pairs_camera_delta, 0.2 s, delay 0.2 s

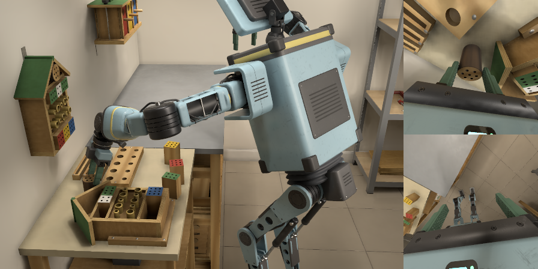R 194 -404 1890, 1 89 45, 73 -31 61, 110. L -384 153 1491, -29 92 25, 50 37 -78, 55. Base. Camera 1665, -1 -89 -45

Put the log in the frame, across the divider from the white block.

R: position x=+0 y=+0 z=+0 | L: position x=-1 y=-52 z=-26 rotation rx=+0.0 ry=+0.0 rz=+0.1 grip=-10
